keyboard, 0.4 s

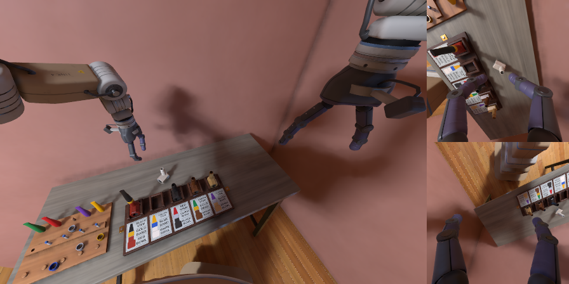R 228 208 224, -1 100 0, -99 -1 10, 126, tips 0 -74 146, 0 74 147. L -303 437 407, 0 100 0, -6 0 100, 39, tips 0 28 146, 0 -27 146. Base. Head 6 43. Camera 655, 0 68 73, 100 0 0

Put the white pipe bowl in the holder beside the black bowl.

R> d1 s1 L> d1 s1 B 25 -48 0.0
